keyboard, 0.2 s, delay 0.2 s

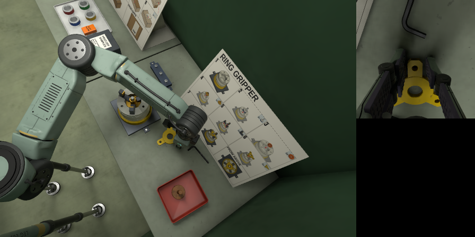R 94 741 179, 0 100 0, -48 0 -88, 30. Base. Camera 760, 10 93 35, 99 -11 0

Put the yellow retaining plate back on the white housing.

> x30
